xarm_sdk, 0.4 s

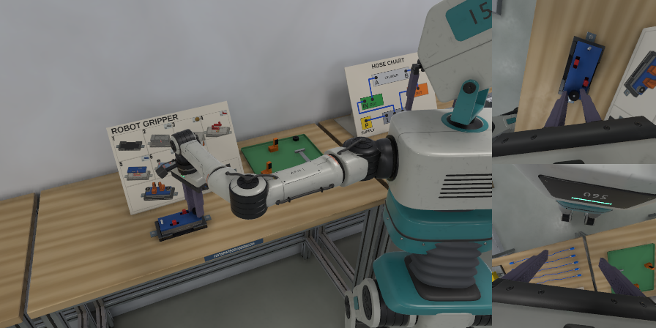R 290 -22 320, 0 0 -100, 0 100 0, 128. L 149 707 51, 0 0 -100, 67 74 0, 31. Base. Camera -736 478 868, 81 5 -59, 3 -100 -5
right.set_servo_cartesian([290.3, -21.9, 320.5, 180.0, 0.0, 180.0])
right.set_gripper_position(850)
left.set_servo_cartesian([149.2, 707.2, 50.8, 179.9, 0.1, 137.9])
left.set_gripper_position(205)
base.move(0.0, 0.0, 0.0)

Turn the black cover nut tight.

left.set_servo_cartesian([149.2, 707.1, 50.8, 180.3, 0.1, 180.1])
left.set_gripper_position(105)
